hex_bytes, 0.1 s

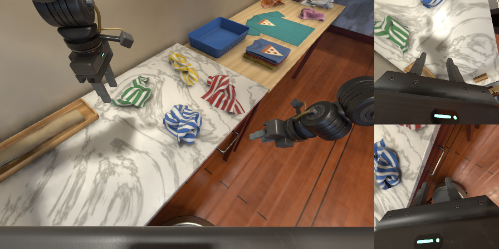R 248 505 304, -38 88 30, 92 39 2, 42. L -214 328 351, 0 100 0, -1 0 -100, 51. Base. Head 0 54. Camera 1391, 0 81 58, 100 0 0

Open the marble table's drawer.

7F382487487D82E8AD9E180080080080080080089D800800800800800
